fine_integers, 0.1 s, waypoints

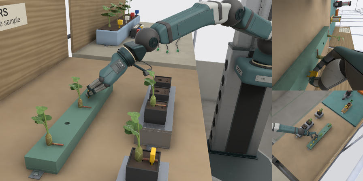R 566 -674 876, -10 -73 -68, 99 -12 -1, 5, tips 15 32 124, 17 61 125, 6 44 71. Base. Camera 1232 -449 1199, -90 -12 -41, -15 99 5
56595,-67405,87590,18476,16470,-8251,510,1534,3224,12398,1685,6067,12547,646,4400,7139,0,0,0

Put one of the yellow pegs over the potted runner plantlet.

56581,-67404,90458,18431,16561,-8217,0,1825,6039,11213,2072,3161,11247,646,4401,6835,5,0,0
